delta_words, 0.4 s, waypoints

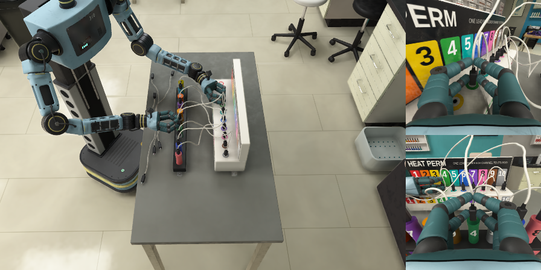R -120 1157 897, 100 3 1, 1 1 -100, 0, tips 19 -8 129, 19 7 128, -19 11 131, -19 -13 131. L 91 1176 1053, 60 6 -80, -80 -3 -60, 0, tips 18 7 129, 19 -9 129, -19 -13 131, -19 12 131. Base. Camera 1306, 0 82 58, 100 0 0

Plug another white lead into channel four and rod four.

R left 1 down 9 away 1 tipaway 0t500518490i500475484m500466478r500536478 L left 1 down 9 near 1 tipaway 0t500486493i500521488m500528485r500471484 B500500500
